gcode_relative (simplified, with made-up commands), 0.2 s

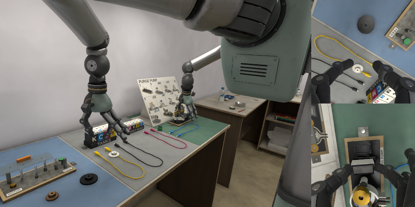R 531 -431 51, 10 -23 -97, -99 -1 -10, 35, tips 0 -27 145, 23 78 145, 0 25 146, -23 78 145. L 462 281 145, 0 0 -100, 88 48 0, 33, tips 0 26 145, 23 -103 129, 0 -25 147, -23 -101 130. Base. Camera -55 627 427, 60 -76 -26, -77 -63 7

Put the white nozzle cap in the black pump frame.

T1 G91 G1 X-1.7 Y0.4 Z-0.5 A0.3 B0.2 C0.0 S20.0
T2 G91 G1 X0.0 Y0.0 Z0.0 A0.0 B0.0 C0.0 S33.6
